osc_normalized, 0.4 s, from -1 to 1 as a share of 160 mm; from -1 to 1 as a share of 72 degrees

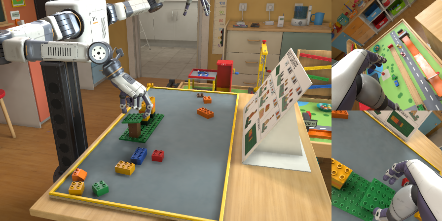R 468 -470 105, -5 4 -100, 100 -3 -5, 59, tips 15 10 124, 24 83 126, 6 83 125, -10 41 64, -22 40 58. L 538 301 337, 0 0 -100, -100 0 0, 96, tips 15 12 123, 21 -106 124, 4 -106 125, -13 -107 122, -28 -104 102. Camera 807 -1339 517, -24 88 -40, 97 25 -1

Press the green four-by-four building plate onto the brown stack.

[-0.013, -0.001, 0.005, -0.020, -0.024, -0.004, -0.20, 0.000, 0.000, 0.000, 0.000, 0.000, 0.000, 0.000, 0.000, 0.000, 0.000, -0.007, 0.009, 0.005, -0.001, 0.007, 0.000, 0.000, 0.000, 0.000, 0.000, 0.000, -1.00, 0.000, 0.000, 0.000, 0.000, 0.000, 0.000, 0.000, 0.000, 0.000, 0.000, 0.000, 0.000, 0.000, 0.000, 0.000]
